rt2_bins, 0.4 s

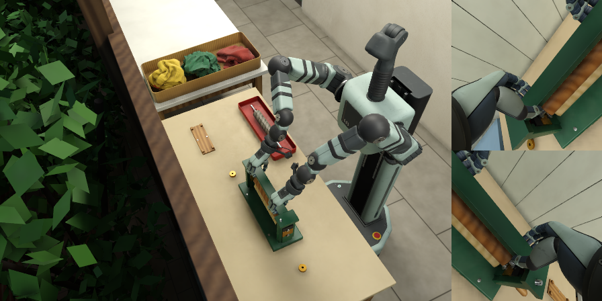R 540 -37 192, 1 2 -100, 100 8 2, 35, tips 12 15 104, 18 64 105, 3 63 105, -11 62 102. L 543 140 191, 0 1 -100, -100 8 0, 35, tips 13 -13 105, 17 -61 106, 3 -61 106, -11 -60 102. Base. Camera 914 783 1487, -18 -60 -78, -92 39 -9

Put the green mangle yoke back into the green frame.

0 128 128 131 128 128 128 133 128 121 128 128 133 128 128 131 128 128 130 128 128 128 130 128 128 128 134 128 136 128 128 123 129 128 125 129 128 126 128 128 128 128
